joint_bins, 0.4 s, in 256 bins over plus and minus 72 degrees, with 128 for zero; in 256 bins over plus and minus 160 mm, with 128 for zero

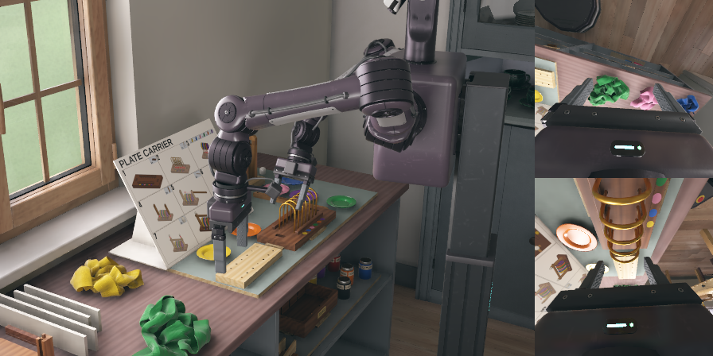R joints 89 64 -117 117 -37 3 57, 413 -136 123, 11 52 -85, -99 16 -3, 71. L joints 16 121 -28 112 -70 24 105, 332 506 285, 0 0 -100, 0 100 0, 110. Torso joints 779. Base. Camera -159 1765 973, 29 -88 -36, -95 -32 0

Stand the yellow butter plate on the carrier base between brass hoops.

138 123 128 130 131 128 93 255 128 128 128 128 128 128 128 255 129 128 128 128
